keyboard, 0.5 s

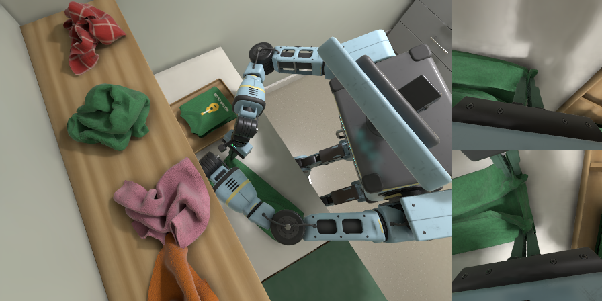R 30 1006 345, -20 96 -19, -74 -2 67, 5. L -51 1007 254, 1 100 6, -74 -3 67, 6. Base. Camera 1044, 0 94 35, 100 0 0

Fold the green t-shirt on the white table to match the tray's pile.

R> d10 r63 s6 j6 x3 L> d9 r63 s6 j6 x2
